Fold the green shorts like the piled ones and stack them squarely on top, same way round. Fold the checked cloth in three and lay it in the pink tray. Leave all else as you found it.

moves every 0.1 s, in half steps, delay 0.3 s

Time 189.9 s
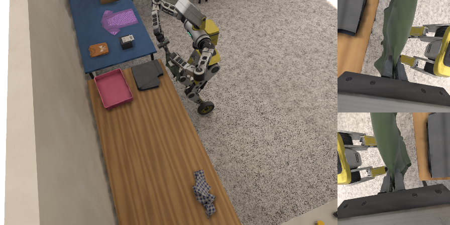C558 R477876645536591479412526460007e455803724 L496876602508591542588474540008e537818524

B504500500
B504500500
B504500500
B506500500
B507500500
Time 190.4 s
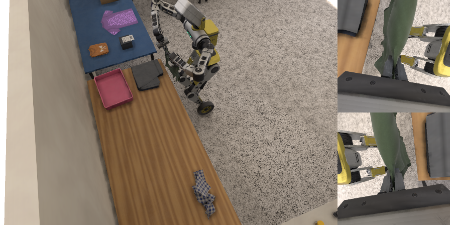C558 R476877644536591479412526460007e454803724 L495876602508591542588474540008e536818524

B507500500
B508500500
B509500501
B509500501
B509500500
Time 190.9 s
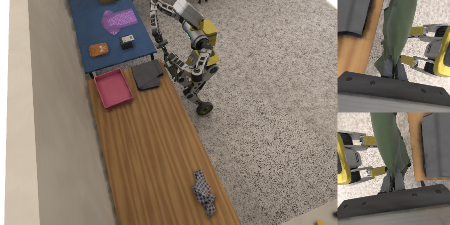C558 R473876643536591479412526460007e452803723 L492876601508591541588474540008e533818523

B510500500
B511500500
B511500500
B511500500
B511500501
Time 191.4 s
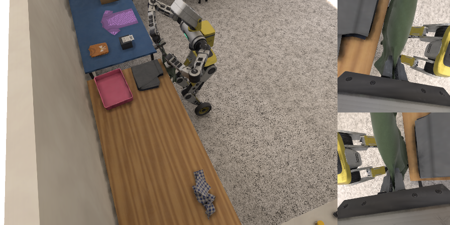C558 R468876641536591479412526460007e447803721 L487876599508591541588474540008e529818521

B511500501
B510500500
B510500500
B510500500
B510500500
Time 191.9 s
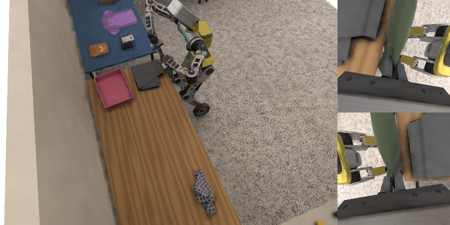C558 R462876639536591479412526460007e441803719 L482876596508591542588474540008e524818519

B510500500
B510500501
B509500501
B508500500
B507500500
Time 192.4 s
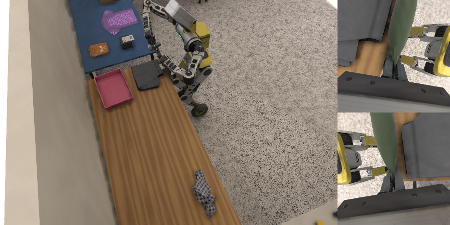C558 R457876637536591479412526460007e436803717 L477876595508591542588474540008e519818517

B506500500
B506500500
B505500500
B504500500
B503500500
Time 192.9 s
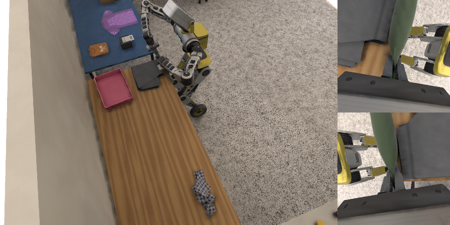C558 R453876636536591479412526460007e432803715 L473876593508591542588474540008e515818515

hold
B501500500
hold
hold
hold
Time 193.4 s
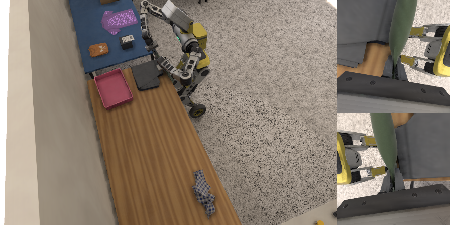C558 R452876635536591479412526460007e430803715 L471876592508591542588474540008e513818514

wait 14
R486500495501500498500 L486500495501500498500
R473500491503500495500 L474500488503500495500
R465500487502500493500 L465500487502498493500
R463500485502500493500 L461498486502498493500
R458498484502498493500 L458498484502500493500
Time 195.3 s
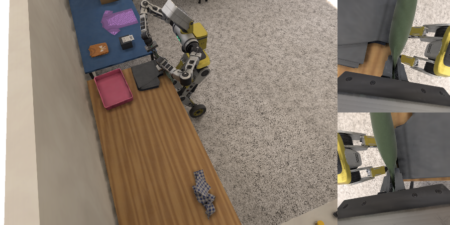C558 R450876634537591480412527460007e430803714 L470876592509590542588473540008e512818515

R456500483502498493500 L455500481504500493500
R454500482504500493500 L454502482504500493500
R451500480504500491500 L451502480504498493500
R449500481504500491500 L449500481504498493500
R449504481504500493500e491508461 L449502481504500491500
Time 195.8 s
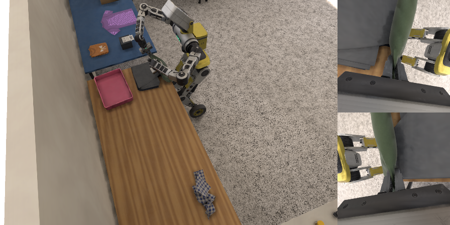C558 R439877630543589482415534460007e427807709 L459877587515588545585466539008e506820517

R449506481502500493500 L451504480502500493500e464502520
R449506481502500493500 L451508480502500493500e463502523
R452512482502500493500 L451512480502498493500
R454518482503500495500 L454518482502498493500
R456520483503500495500 L456520483503500495500
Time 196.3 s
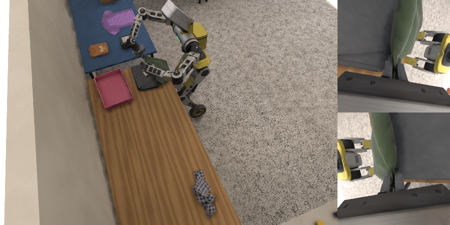C558 R426877625550585485418542462007e424810699 L445877582521585548583459538008e497822521

R458522482503500495500 L460522484503500495500
R462524483503500495500 L463522485
R465522487503500495500 L465522485501498496500
R470520489 L470522488501500496500
R475520490501500498500 L475520490501500496500
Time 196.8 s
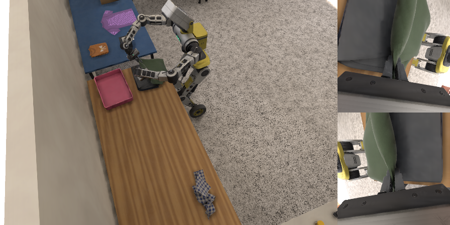C558 R414883620555583487420547463007e422817686 L433882578526583550580453537008e488825528

R486512494 L486512494
R495504497
hold
hold
hold
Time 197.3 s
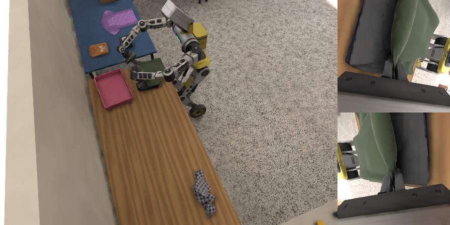C558 R407887618557581489421550464007e423824676 L427887575528581551578450537008e482829534

hold
R493500504 L492500502
R483502507500498500500 L485502506
R479506506 L479506508501498502500
R476508504 L479508506
R477508500499498502500 L480510501499500502500
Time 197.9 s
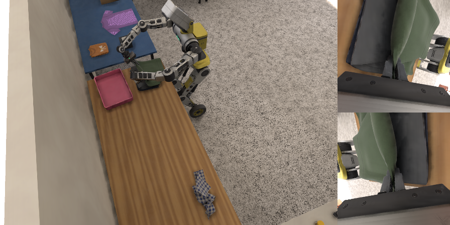C558 R406887618557582489421550464007e423824676 L426887575528582551579450537008e481829535

R481510497497498505500 L481512497499500502500
R482512495497500505500 L482512495499500504500
R484510496499500504500 L484510494497500505500
R491506496 L491506496
hold
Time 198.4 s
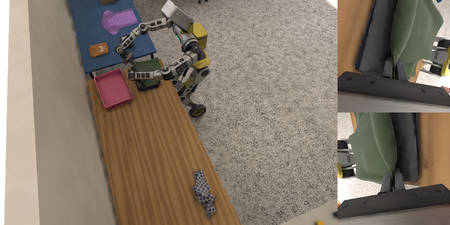C558 R401889618555583488421547462007e424828670 L421890576526582550579452538008e477831539

R500502500
hold
hold
R500500500498500501540 L499502498501498502540
R500500500498500501540 L498502499501500502540
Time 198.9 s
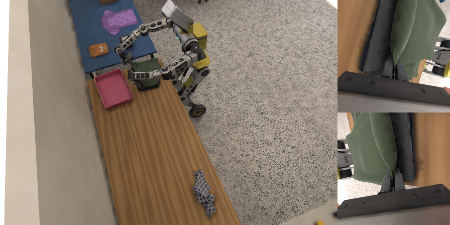C558 R399891618554583488420546462007e425830667 L419890575525583549580454538008e476831541

R500500500500500500540 L498502501500500500540
R500500500500500500540 L501500502500500500540
R500500500500500500540 L502500499500500500540
R500500500500500500530 L498502499498500501526
L498504501499500498500
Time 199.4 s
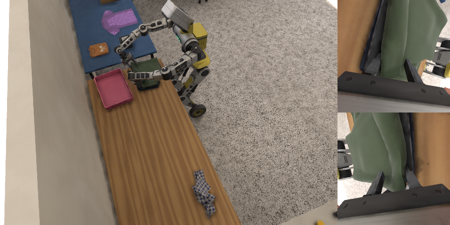C558 R399891618554583488420546462066e425829668 L419891575524583550580454538071e476831541

hold
R498500499 L499508498500500500500
R491500498498500507500 L493506496497500505500
R486500495493500512500 L486506494495498512500
R481498493490502517500 L481504491492498517500
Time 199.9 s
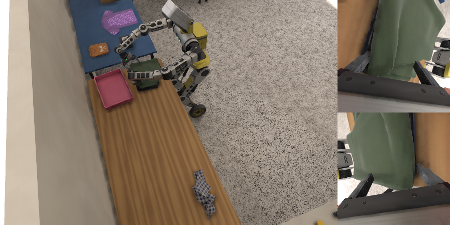C558 R399891618554584488420546462110e425829668 L419890575524584549581455538109e477831541

R479496491489502522500 L479498491491500519500
R477494492489500522500 L477494492489500522500
R475496492491500521500 L475494492489500522500
R476496490491500519500 L476494490491500519500
R481494493492500517500 L481494493494500516500
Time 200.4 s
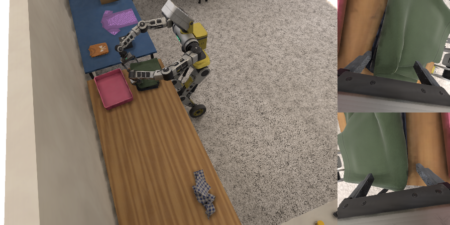C558 R395890616541589481414531459110e423825674 L415890574512589544586468541110e478829538

R488494495 L489496497496500509500
R496498499499500502500
hold
hold
hold
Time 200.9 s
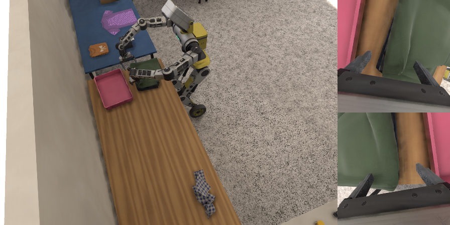C558 R390889614529593476411517458110e423822679 L410889572500592538589483542110e480827536

hold
R502478501499502504500 L502478499499502502500
R504454501498502507500e501458527 L502454499496502507500e514466490
R507436502496504509500 L504434501494502510500
R509432504496504509500 L507430502494504510500
R513424503495502512500 L507426502495504512500
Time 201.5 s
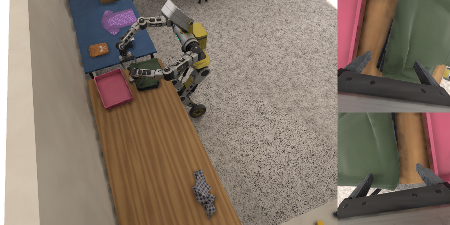C558 R391886615527593475410515458110e423821680 L410886572499593538589484542110e481826535

R518420503494502514500 L509420504495504514500
R520416505492502515500 L515414502496504516500
R523414508491502513500 L519412503494502516500
R527412509492502515500e525444545 L523414502494502516500
R531414508492502515500e528444542 L528414503496504516500
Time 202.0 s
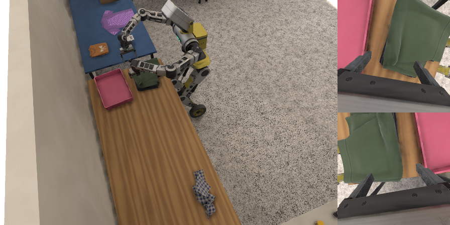C558 R394866615516594470408503461110e424807691 L412866572489594533592497540110e486815531

R533416508494502514500 L532418502496504516500
R534422509493502512500 L532420504496502516500e541464485
R534428511493502512500 L534428503497502513500e540466487
R532434510493502512500 L534434503497502513500
R529442509494502510500 L532444502497502511500
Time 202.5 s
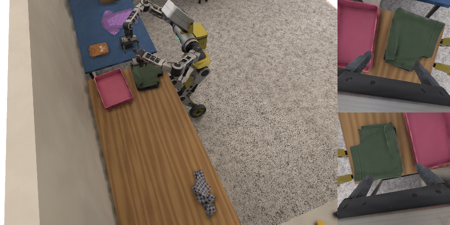C558 R402843618502593462408487463110e431793703 L420843573475592529592513537110e496805525

R527452507496502507500 L527452501496502509500
R516472506 L517472502
hold
hold
hold
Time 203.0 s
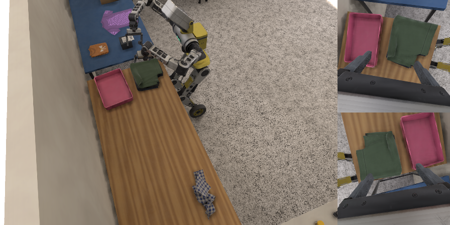C558 R410827620492590457409476466110e437785711 L428827574465590527590524535110e506798522

L499530502498500499460
L499562502496498499460
L499576502493498498460
L498574501493498498460
L499574502493498498460e495516497
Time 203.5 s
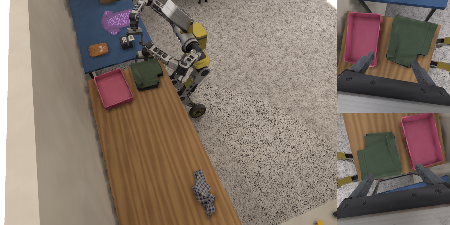C558 R410827620492590457409476466110e438785712 L428831574466591526591524535083e506798522

L498574501494496500479e494514500
L498572501494496500500
L498574501495496497500
L498574501495498497500
L498572501493498498500
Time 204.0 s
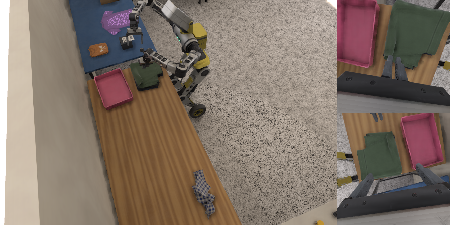C558 R410827620493590458409476466110e438785712 L427852574467592519590525536008e504803521

L500572500493498498500
L500572500494496500500
L499574498494496500500e485518504
L497572497494498500500
R500500500 L495572497
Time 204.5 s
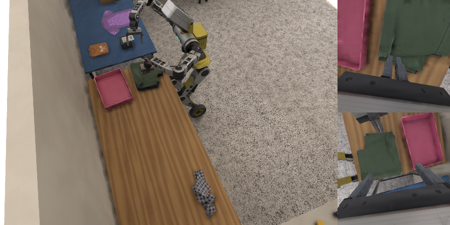C558 R410827620493590457409476466110e438785712 L427871574469594513590525537008e500810522

L491568496
L483540492
L476510490500500500500
L474496488
L472498487
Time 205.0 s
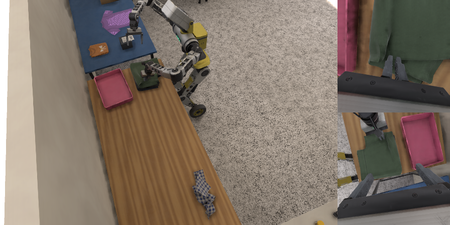C558 R410827620493590458409476466110e438785712 L426890574469595509589526537008e495817523

L472500489
L472500489
L474500488
L474502487
L472504489
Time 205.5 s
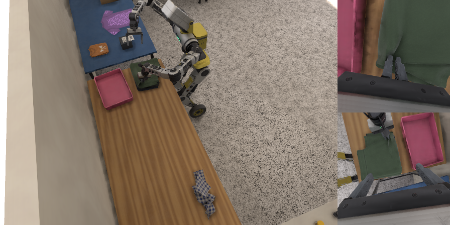C558 R410827620493590458409476466110e438785712 L418890570469595510589526537008e492818525

L472504489
L472506489
L472508489
L473508491
L475504490
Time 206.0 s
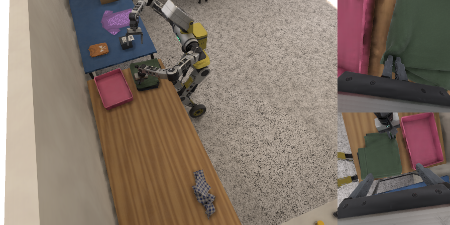C558 R410827620493590457409476466110e438785712 L411891567469595510589526537008e489820527

L486488494
L498468499e502480499
L502456501e504470499
L504454501e509476495
L519446507504502499500e516476489
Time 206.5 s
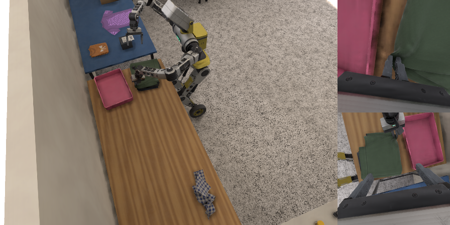C558 R410827620493590458409476466110e438785712 L405890565469594510589526537008e486822530

L533432514508502498500
L541428514508502498500
L542428516508504498500
L542428516510504497500
L542428516510504497500
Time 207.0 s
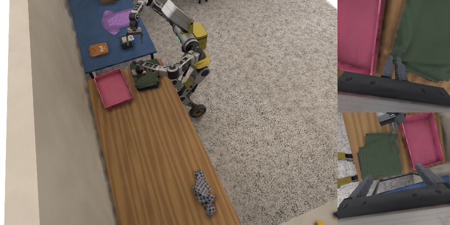C558 R410827620493590457409476466110e438785712 L410875567469594513590524537008e490814528

L542430516508504498500
L540428516508504498500
L540428516510504497500
L537434515510504497500
L523460508
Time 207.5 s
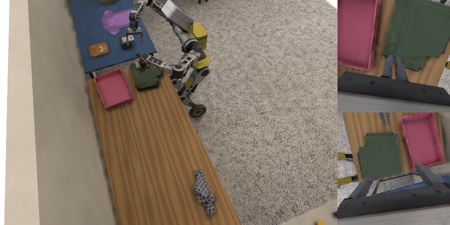C558 R410827620493590457409476466110e438785712 L422856571471593521591520535008e499808523

L509486504e506488500
hold
hold
L523518525499498496500
L547538549495498491500
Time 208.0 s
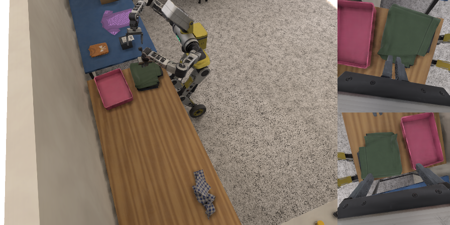C558 R410827620493590457409476466110e438785712 L428844574473593526592517535008e504803521

L556548559493498489500
L552548554495498491500
L547550549495498491500
L543554544495498491500
L540556541495498489500e475500515
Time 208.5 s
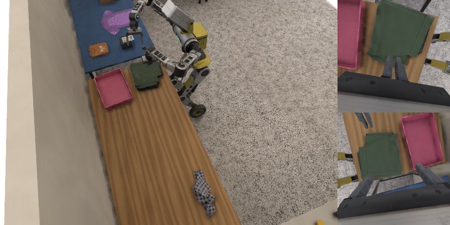C558 R410827620493590457409476466110e438785712 L437852584478595523593513535008e503803522

L535558536495498489500e473500516
L529558531495498491500
L526560526495498491500
L522562519495498491500
L516564514495498491500
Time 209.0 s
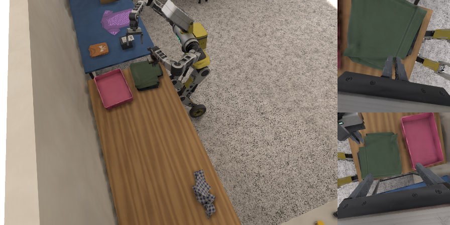C558 R410827620493590458409476466110e438785712 L448867595486597518593507537008e497803525

L510564508495498491500
L505566503496498493500
L502570499
L500568500e485530506
L500542500
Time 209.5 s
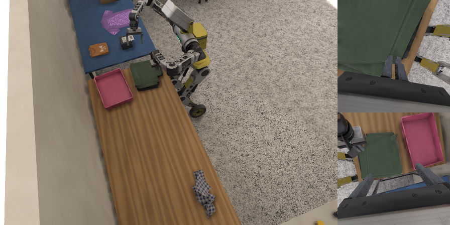C558 R410827620493590458409476466110e438785712 L452884599494599513592500539008e489809529

L500514500
hold
hold
hold
hold
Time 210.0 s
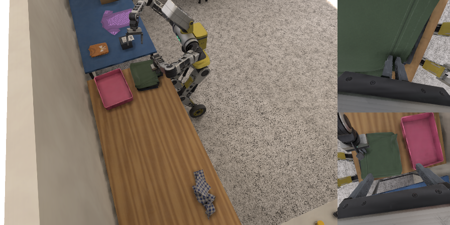C558 R410827620493590457409476466110e438785712 L452895599494599513592500539008e485815531

L502502499
L502500499
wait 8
L503502503
L505500509
L506500515
L507500517
L509500516
L509500516
L507500519
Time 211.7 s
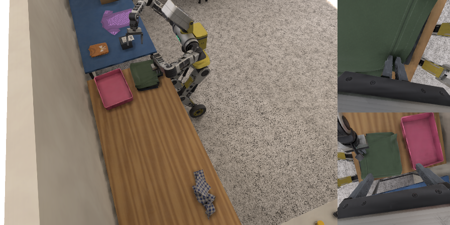C558 R410827620493590458409476466110e438785712 L453895600494599513592500539008e485815532

L507500519
L506502513
hold
hold
L501500502
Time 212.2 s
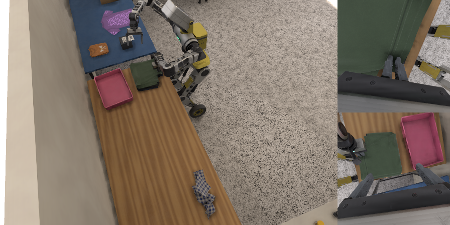C558 R410827620493590458409476466110e438785712 L455895605495599513592500539008e482815534

hold
L501480502
L500444500
L498418499502500501500
L497412497503500503500
L498414492505502505500
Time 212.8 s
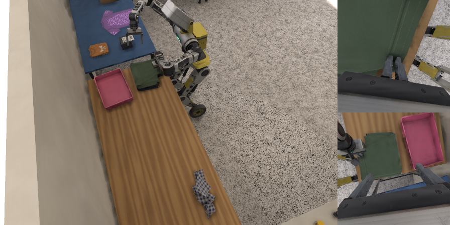C558 R410827620493590458409476466110e438785712 L455892606495599513592500539008e482814535

L496416485506502507500
L492418477508502506500e546470473
L490420470508502506500e550474472
L489422459508502506500
L487424452508502508500
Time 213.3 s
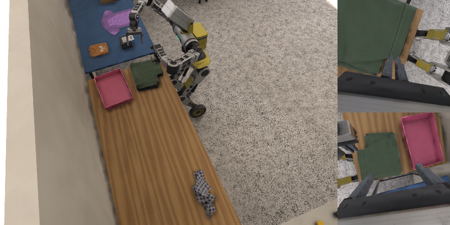C558 R410827620493590457409476466110e438785712 L455868603490598517593503538008e490805530

L487424445508502508500
L486426440506502507500
L483428432506502507500
L482432426508502506500
L486448440505502505500
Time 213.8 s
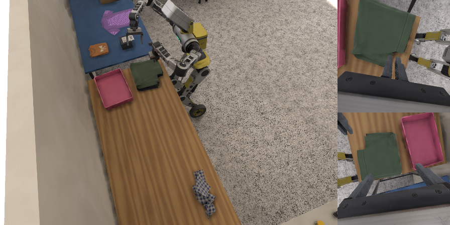C558 R410827620493590457409476466110e438785712 L451847591484595525593506536008e504801522

L492476471
hold
L498500501
L500500500
R501502502500504500460 L501502502500498500523
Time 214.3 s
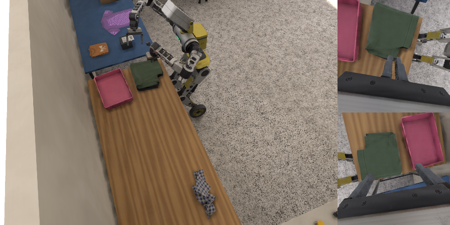C558 R410827620493590457409476466110e438785712 L448835577481594530593508535008e513802518

R504506505501512498460 L499506504500496500500
R504510507501518496460 L497510505500496500500
R505514509503520495460 L498512507502496499500e501494502
R505516511503522495465 L498514507502496499500e501494502
R507514511503524495500 L498512507500494500500e498500501
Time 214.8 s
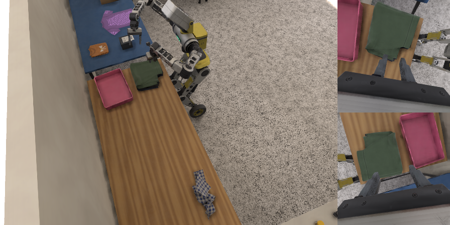C558 R411828621491591458407478471069e438785712 L448835578480594529593508537031e513802518

R507516511504524493500 L498514507499494498500
R507516511504526493500 L498514509501494498500
R508518512504528493500 L498516509502494499500
R509518512504528493500e510484499 L498516509500494500500
R510518514504530493500 L498516509500494500500
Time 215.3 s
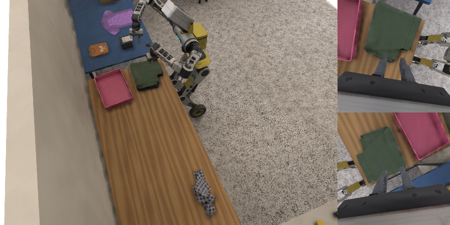C558 R412832624488592463402484491033e440783713 L447839580480594529591507541031e513802518

R508520514504530493500 L496516509502494499500
R508520514504532493500 L496516509501492498500
R510522514504532491500 L496516509499492498500
R511520516504534491500 L496518509499494498500
R511522516506534492500 L498518509502494499500
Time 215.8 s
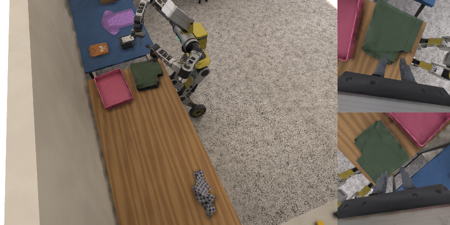C558 R414837627485594470402490518033e442780713 L447843582479593529588506547031e511802518

R511522516506534492500 L496518509502492499500
R511522516506534490500 L496518509502492499500
R511520516504534491500e499500496 L497518511499492498500
R512520515504534493500e497504497 L497518511499492498500
R512522515504534493500 L497518511501494498500
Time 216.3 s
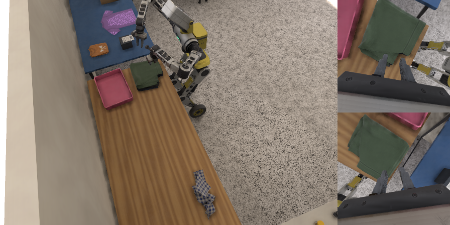C558 R417843631485597479412496547033e444777712 L446848585478594528585504553031e509803519

R512522515506532490500 L498518509502494499500
R510520514504532491500e491510498 L498518509500492500500
R510520514504532491500e488514501 L496516509500492500500
R510520514504532493500e493506498 L496516509501494498500
R512518513504530493500e495504497 L498516509501494498500
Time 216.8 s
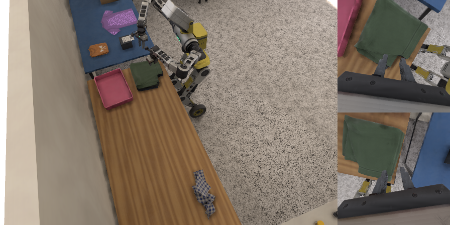C558 R420849635488598488431500572033e444777711 L445853587477594527581503558031e506804520

R511518511504528493500e490512501 L498516509502494499500
R509518512504528493500e490514501 L496516509500494500500
R509518512504526493500 L496514509500494500500
R509516512504526493500 L498512507502494499500
R509514510504524493500 L500512506501494498500
